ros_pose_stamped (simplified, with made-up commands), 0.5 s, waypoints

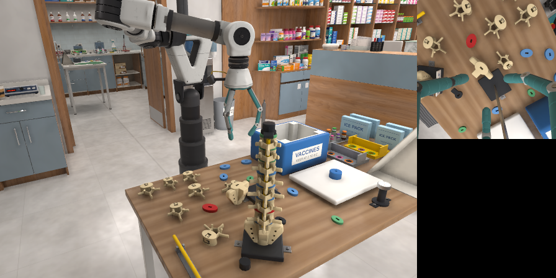R 574 -161 254, 0 0 -100, -39 92 0, 67, tips 0 -40 200, 34 20 200, -34 20 200. Base. Camera 1234 -706 566, -78 51 -36, 56 83 -3
pose: {position: {x: 0.5740, y: -0.1611, z: 0.2537}, orientation: {x: 0.200, y: -0.980, z: 0.001, w: 0.002}}
gripper: {position: 0.0666}
thumb: {thumb_x: 0.0000, thumb_y: -0.0402, thumb_z: 0.1998}
index: {index_x: 0.0342, index_y: 0.0196, index_z: 0.1998}
middle: {middle_x: -0.0342, middle_y: 0.0196, middle_z: 0.1998}
base: {forward: 0.0000, left: 0.0000, turn_left: 0.000}

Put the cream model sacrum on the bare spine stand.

pose: {position: {x: 0.5902, y: -0.1696, z: 0.1037}, orientation: {x: 0.325, y: -0.946, z: -0.002, w: -0.002}}
gripper: {position: 0.0670}
thumb: {thumb_x: 0.0000, thumb_y: -0.0404, thumb_z: 0.1998}
index: {index_x: 0.0344, index_y: 0.0199, index_z: 0.1998}
middle: {middle_x: -0.0344, middle_y: 0.0199, middle_z: 0.1998}
